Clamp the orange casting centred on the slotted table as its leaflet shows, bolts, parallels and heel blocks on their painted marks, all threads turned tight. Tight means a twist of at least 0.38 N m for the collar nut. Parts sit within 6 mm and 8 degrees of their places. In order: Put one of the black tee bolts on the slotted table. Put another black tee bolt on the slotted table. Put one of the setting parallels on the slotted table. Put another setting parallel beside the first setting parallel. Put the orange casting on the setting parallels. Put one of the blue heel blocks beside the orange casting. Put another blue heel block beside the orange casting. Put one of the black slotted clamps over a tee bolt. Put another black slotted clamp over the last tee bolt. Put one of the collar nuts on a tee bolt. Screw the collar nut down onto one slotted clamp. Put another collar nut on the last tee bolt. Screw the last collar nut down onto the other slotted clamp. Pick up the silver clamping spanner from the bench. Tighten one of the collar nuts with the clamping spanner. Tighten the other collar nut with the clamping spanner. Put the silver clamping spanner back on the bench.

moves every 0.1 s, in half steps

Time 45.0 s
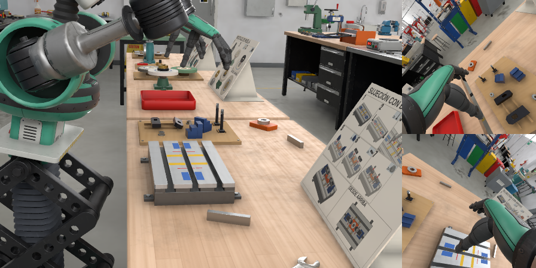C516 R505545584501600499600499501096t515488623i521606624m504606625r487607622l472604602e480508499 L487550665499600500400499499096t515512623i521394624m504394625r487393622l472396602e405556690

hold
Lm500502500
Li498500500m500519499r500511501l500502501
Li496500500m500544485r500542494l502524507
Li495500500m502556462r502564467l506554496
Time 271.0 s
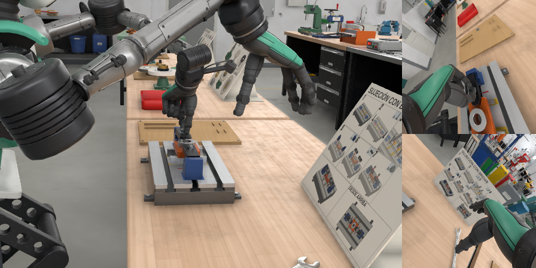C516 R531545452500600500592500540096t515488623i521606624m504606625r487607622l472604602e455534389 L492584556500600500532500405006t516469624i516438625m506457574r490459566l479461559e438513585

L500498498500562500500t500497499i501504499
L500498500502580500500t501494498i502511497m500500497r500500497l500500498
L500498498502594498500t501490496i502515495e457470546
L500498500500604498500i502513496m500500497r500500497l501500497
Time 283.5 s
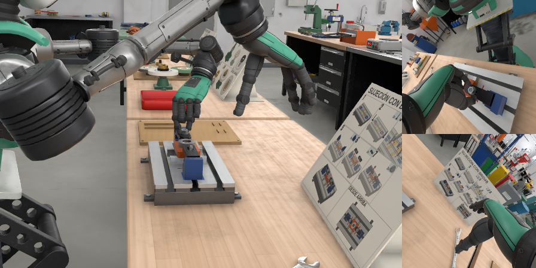C516 R531545452500600500592500540096t515488623i521606624m504606625r487607622l472604602e455534389 L492584555500600500552500586017t515475624i515430626m506457573r490459563l478460558e431537604

Lr500500502l501500501
L500492502
L500482502500498500500r500500501l500501501
L500466516500488498500l500501501
L500456532500472498500
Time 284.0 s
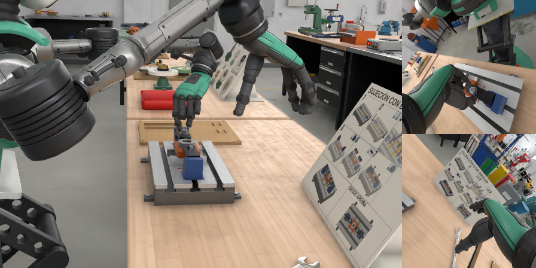C516 R532545452500600500592500540096t515488623i521606624m504606625r487607622l472604602e455534389 L492581556500600500549500587017t515475624i515430626m506457574r490460565l478461560e430536605

L499462557500454500500e455480542
L499478571498442500500e442486550
L500492581498434500500e434494553
L502498582498432500500e429500549
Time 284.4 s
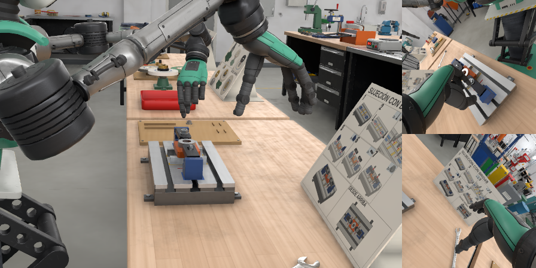C516 R531545452500600500592500540096t515488623i521606624m504606625r487607622l472604602e455534389 L492575569500600500514500599017t515475624i515430626m506457574r490460566l479461560e419533614

L502500582500432500500e431500543
L502498582500432500500e432498537
L500498581500432500500e433498530
L500500581500432500500e437498526
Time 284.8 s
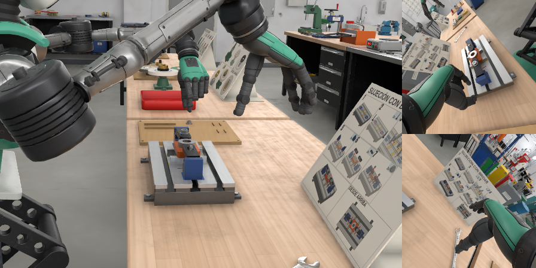C516 R532545452500600500592500540096t515488623i521606624m504606625r487607622l472604602e455534389 L493576586500600500467500594017t515475624i515430626m506457574r490460566l479461560e406533622

L500498581500434498500e438494522
L500500583500434498500
L502498582500432498500
L502500580500432500500
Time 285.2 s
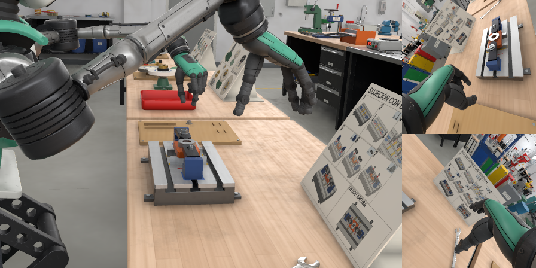C516 R531545452500600500592500540096t515488623i521606624m504606625r487607622l472604602e455534389 L494575602500600500428500569017t515475624i515430626m506457574r490460566l479461560e394532626

L500500581498432500500
L500498581500432500500
L502498580500432500500e468488504
L502498580500434500500
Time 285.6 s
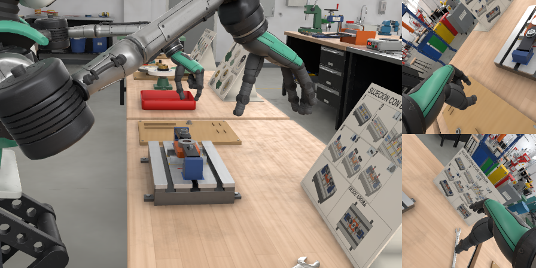C516 R531545452500600500592500540096t515488623i521606624m504606625r487607622l472604602e455534389 L494575616500600500406500534017t515475624i515430626m506457574r490460566l479461560e387531627

L502500580500434500500
L502498580500432500500
L500500581500432500500
L500498581500432500500
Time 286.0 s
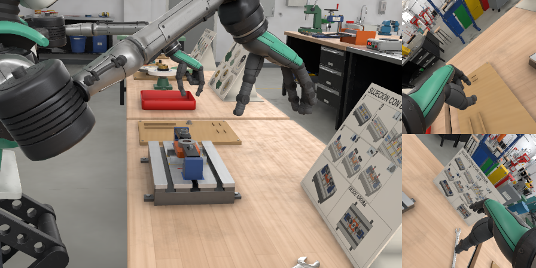C516 R531545452500600500592500540096t515488623i521606624m504606625r487607622l472604602e455534389 L495575635500600499402500482017t515475624i515430626m506457574r490460566l479461560e385530627

L502500580502432502500e518486496
L504500580502432502500e530486494
L502504580500432502500e533486492
L502510580500432500500
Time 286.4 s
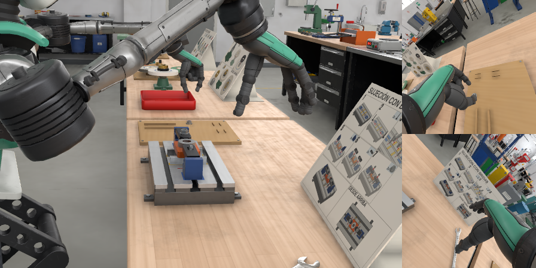C516 R531545452500600500592500540096t515488623i521606624m504606625r487607622l472604602e455534389 L496576651500600499420500439017t515475624i515430626m506457574r490460566l479461560e390528627

L501528574500438500500
L502554562502446502500
L501574542502464502500
L502584520502482502500
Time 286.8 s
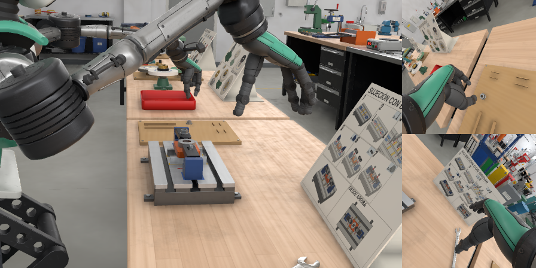C516 R531545452500600500592500540096t515488623i521606624m504606625r487607622l472604602e455534389 L496582663501600500446500416017t515475624i515430626m506457574r490460566l479461560e398530625

L499578506
L500564498
L498544498e504508500
L500528498500500500500
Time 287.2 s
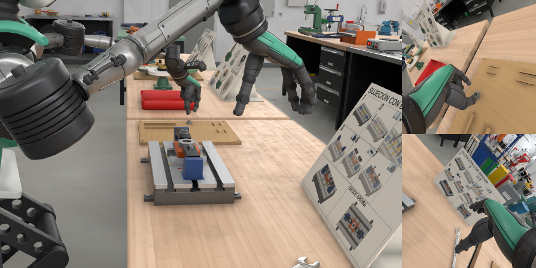C516 R531545452500600500592500540096t515488623i521606624m504606625r487607622l472604602e455534389 L496598664500600500450500414017t515475624i515430626m506457574r490460566l479461560e400534624

L502512500
L500506500
hold
hold
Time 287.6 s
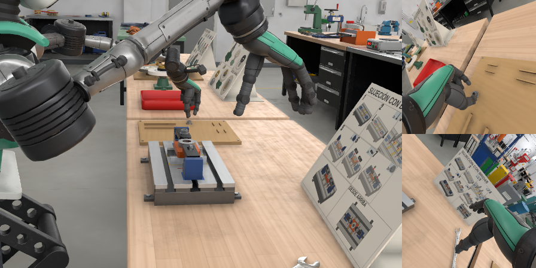C516 R531545452500600500592500540096t515488623i521606624m504606625r487607622l472604602e455534389 L496600664500600500450500414017t515475624i515430626m506457574r490460566l479461560e400535624

L500500500
hold
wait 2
L500498500500504500500
L498500500500518500500
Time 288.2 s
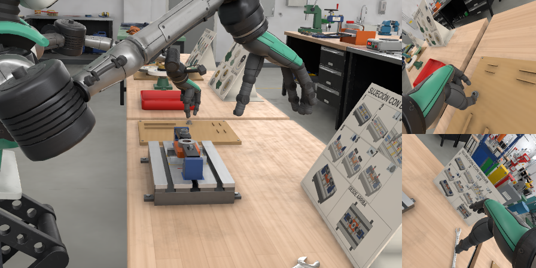C516 R531545452500600500592500540096t515488623i521606624m504606625r487607622l472604602e455534389 L496600664500600500449500414017t515475624i515430626m506457574r490460566l479461560e400535624

L496500500500530500500
L496502500500536500500
L498502498500538500500
L498502498500538500500
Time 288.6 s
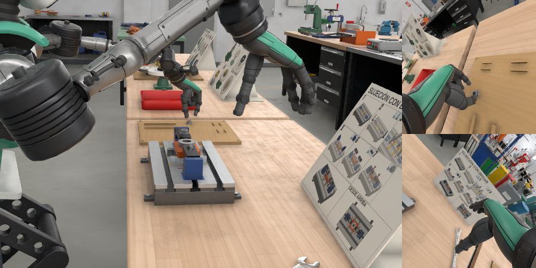C516 R531545452500600500592500540096t515488623i521606624m504606625r487607622l472604602e455534389 L496600664500600500433500426017t515475624i515430626m506457574r490460566l479461560e397536626

L496500499500538500500
L496500500500538500500
L496502500500538498500
L498502500502538498500
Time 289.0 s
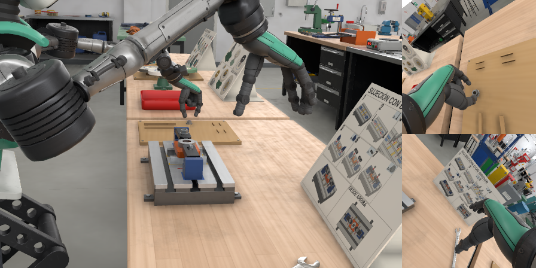C516 R531545452500600500592500540096t515488623i521606624m504606625r487607622l472604602e455534389 L495601664500600500414500449017t515475624i515430626m506457574r490460566l479461560e394538626

L496502500502538500500
L496500500500538500500
L496502499500538502500
L498502498500538500500
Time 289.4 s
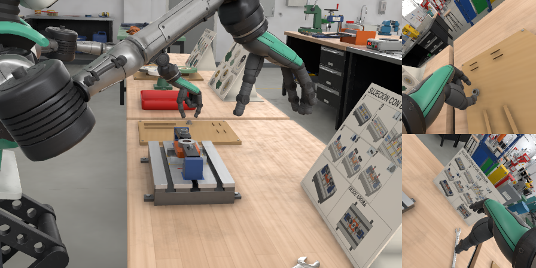C516 R531545452500600500592500540096t515488623i521606624m504606625r487607622l472604602e455534389 L495601664500600500404500473017t515475624i515430626m506457574r490460566l479461560e394540626

L498504500500534500500e514506496
L498508500500520500500
L498508500
L498512500
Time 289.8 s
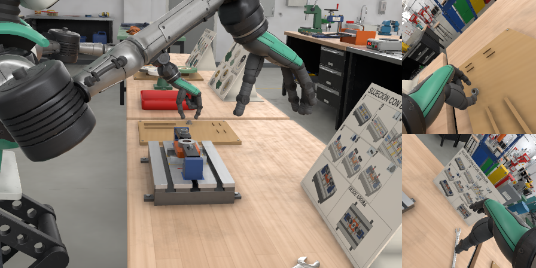C516 R532545452500600500592500540096t515488623i521606624m504606625r487607622l472604602e456534389 L495603664500600500401500488017t515475624i515430626m506457574r490460566l479461560e396541626

L498512500
L500510500
L500510500
hold
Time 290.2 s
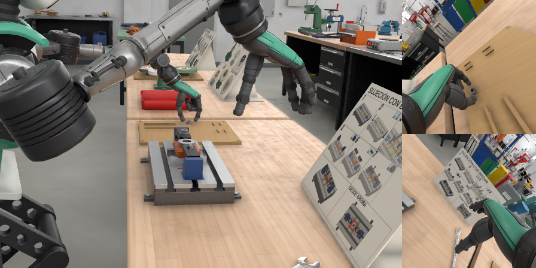C516 R531545452500600500592500540096t515488623i521606624m504606625r487607622l472604602e456534390 L494605664500600500401500488017t515475624i515430626m506457574r490460566l479461560e396542626

L500504500
L500502500
L500504500
hold
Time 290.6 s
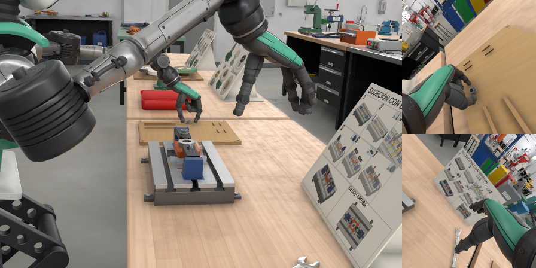C516 R531545452500600500592500540096t515488623i521606624m504606625r487607622l472604602e456534390 L494606664500600500401500488017t515475624i515430626m506457574r490460566l479461560e396543626

L500502500
L498502500
hold
hold
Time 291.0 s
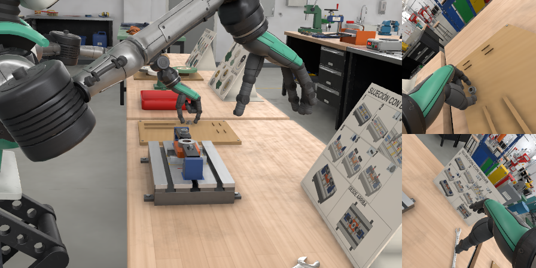C516 R531545452500600500592500540096t515488623i521606624m504606625r487607622l472604602e456534390 L494607664500600500401500488017t515475624i515430626m506457574r490460566l479461560e396543626

L500500500
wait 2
Li500501500
Li500502500
Lt500496500i500506500
hold
Lt500496500i500506499
Lt500496500i501507499
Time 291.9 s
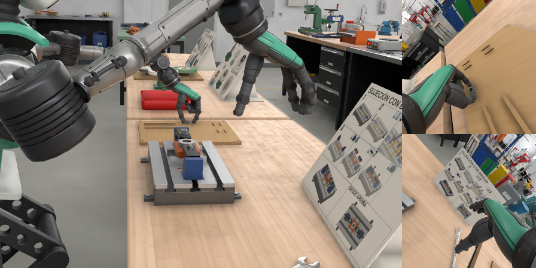C516 R531545452500600500592500540096t515488623i521606624m504606625r487607622l472604602e456534389 L494607664500600500401500488010t515472624i515437625m506456574r490460566l479461560e396543626

Li501506500
Lt500497500
Lt500499500i500499500
Lt500496499i500503498l500500499
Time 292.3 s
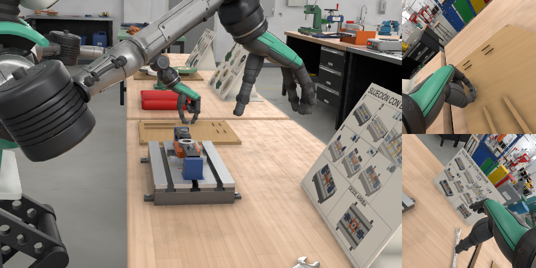C516 R531545452500600500592500540096t515488623i521606624m504606625r487607622l472604602e456534389 L494607664500600500401500488007t515470624i516440626m506456574r490460566l479461560e396543626

Lt500491498i501508497m500500497r500500498l500500498
Lt501488496i502512496r500500497l501500497
Lm500500497
Lt501488496i502511496m500500497r500500497l501499497
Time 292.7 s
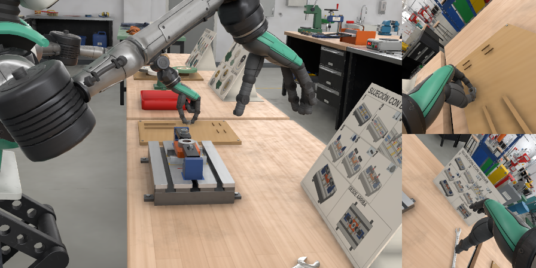C516 R531545452500600500592500540096t515488623i521606624m504606625r487607622l472604602e456534390 L494607664500600500401500488005t515468624i516441625m506456571r491460563l479461557e396543626

Lt501489497m500500497r500500497
Lm500500497l500500498
Lm500500497r499500497l500500498
L500496498
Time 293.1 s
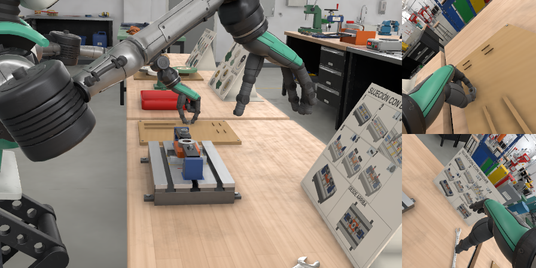C516 R531545452500600500592500540096t515488623i521606624m504606625r487607622l472604602e456534389 L494607664500600500401500488005t515469624i516441625m506456567r490460560l479460554e396543626

L500486498m500500497r500499497l500499498
L500472500
L500450500m500500497r500499498l500499498
L500430500
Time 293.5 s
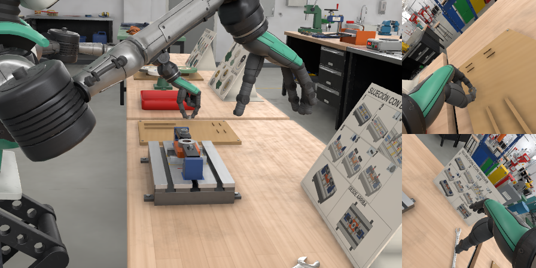C516 R531545452500600500592500540096t515488623i521606624m504606625r487607622l472604602e456534389 L494600664500600500401500488005t515469624i516441625m506456564r490459557l478459552e395541626

L500416498
L501416496m500499499r500499499l500499499
L501418488e494466501
L501422474498496500500
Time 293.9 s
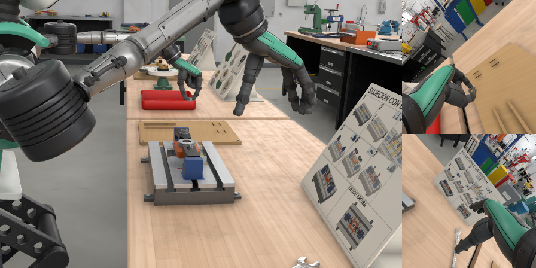C516 R531545452500600500592500540096t515488623i521606624m504606625r487607622l472604602e456534389 L495585663500600500401500488005t515469624i516441625m506455563r490458556l478458551e394536626

L501436445498488500500
L502456419500482500500
L502476399500480502500
L500490389500478500500
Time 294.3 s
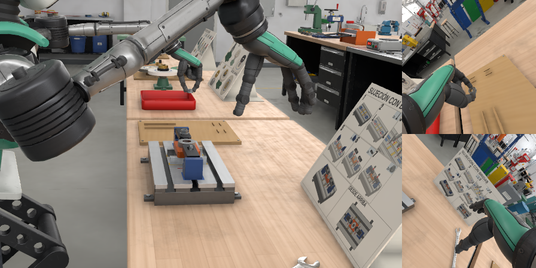C516 R531545452500600500592500540096t515488623i521606624m504606625r487607622l472604602e456534390 L494575646500600501403500476005t515469624i516441625m506455563r490458556l478458551e387531627

L502498385498476500500e484484500
L504498385498476500500
L504496385498476500500
L502502383498476502500
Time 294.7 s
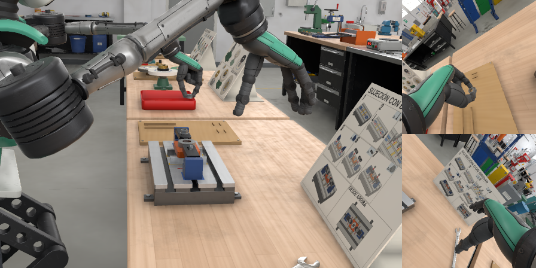C516 R531545452500600500592500540096t515488623i521606624m504606625r487607622l472604602e455533389 L494575623500600501408500460005t515469624i516441625m506455563r490458556l478458551e386528627

L502498385498474500500
L502498385498476500500e545476488
L502498385498476500500
L502498385498476502500
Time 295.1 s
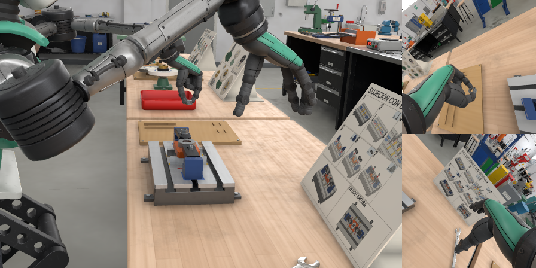C516 R531545452500600500592500540096t515488623i521606624m504606625r487607622l472604602e455534389 L494575600500600500417500445005t515469624i516441625m506455563r490458556l478458551e394525625

L502498385498476502500
L502500385500476502500
L502500385500476502500e583476457
L502498385500476500500e586474447
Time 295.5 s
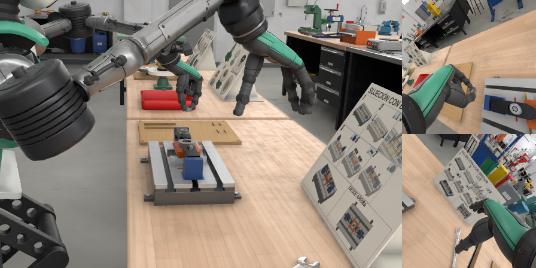C516 R531545452500600500592500540096t515488623i521606624m504606625r487607622l472604602e455534389 L494575580499600501426500433005t515469624i516441625m506455563r490458556l478458551e409521619

L502498385498476500500e585476439
L502498385498476500500t502488497i501511497r499499500
L502498387498474502500
L500500387500476502500
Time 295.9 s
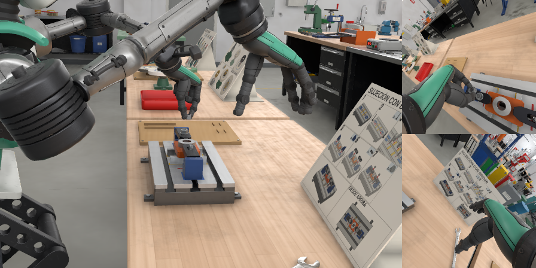C516 R531545452500600500592500540096t515488623i521606624m504606625r487607622l472604602e455534389 L494575554499600500440500420005t516468624i516441625m506455563r490457556l478458551e426517605

L502498385500476500500e573486406
Re500500500 L500498387500476500500e560470398
L501496397500478500500e548474401
L499498409500482502500e538486413
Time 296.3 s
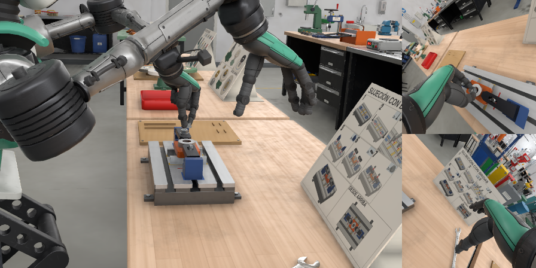C516 R531545452500600500592500540096t515488623i521606624m504606625r487607622l472604602e455534389 L494575533499600501454501411005t516468624i516441625m506455563r490457556l478458551e438513586

L501498425498486500500e527494428
L501498445498488500500e519496443
L500502466498492500500e514510468
L500498480e510514485
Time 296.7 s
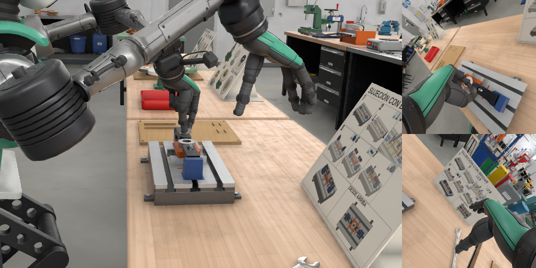C516 R531545452500600500592500540096t515488623i521606624m504606625r487607622l472604602e455534389 L494574523499600500460500408005t516468624i516441625m506455563r490457556l478458551e443513574

L499500492500498500500e509516495
Lt500490497i502512496e504516501
L500500500
hold
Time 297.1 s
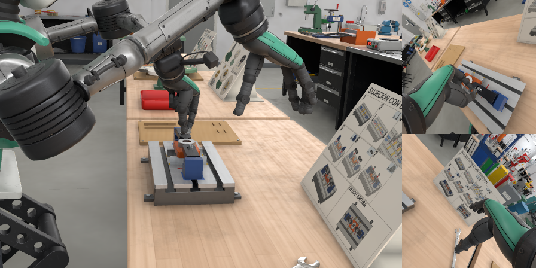C516 R532545452500600500592500540096t515488623i521606624m504606625r487607622l472604602e455534389 L494574522499600500461500408005t516468624i516441625m506455563r490457556l478458551e444516573

hold
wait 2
L500504502
L502508502
L505516505
